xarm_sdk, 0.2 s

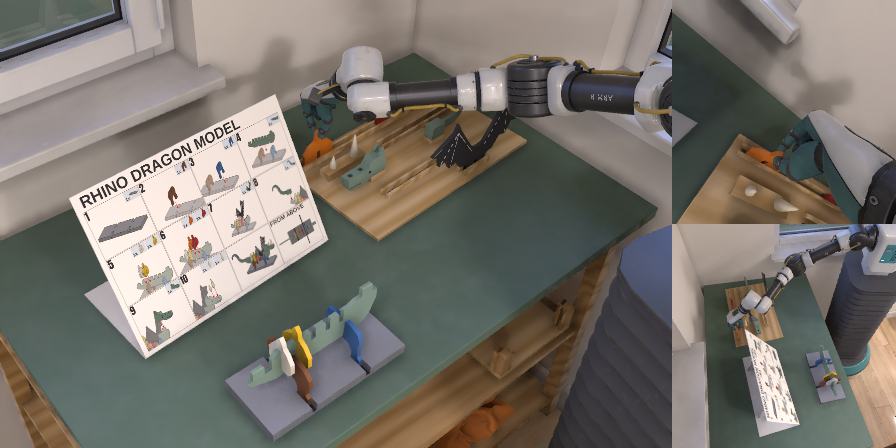R 327 -793 89, 0 1 -100, 28 -96 -1, 0, tips 15 35 124, 16 55 126, 6 44 74, -9 40 65, -21 39 59. Base. Camera 936 437 1152, -34 -63 -70, -89 45 3
arm.set_servo_cartesian([326.8, -792.9, 88.8, -179.6, 0.0, 16.3])
arm.set_gripper_position(0)
arm.move_thumb(15.0, 35.1, 124.4)
arm.move_index(16.1, 55.1, 125.7)
arm.move_middle(6.5, 43.9, 73.7)
arm.move_ring(-9.5, 40.2, 65.4)
arm.move_little(-21.3, 39.3, 59.2)
base.move(0.0, 0.0, 0.0)

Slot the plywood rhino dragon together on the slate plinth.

arm.set_servo_cartesian([327.0, -793.1, 88.7, -179.7, 0.0, 16.3])
arm.move_thumb(15.2, 37.5, 123.5)
arm.move_index(16.2, 52.5, 124.3)
arm.move_middle(6.5, 43.8, 71.2)
arm.move_ring(-9.5, 40.9, 63.9)
arm.move_little(-21.3, 39.3, 57.4)
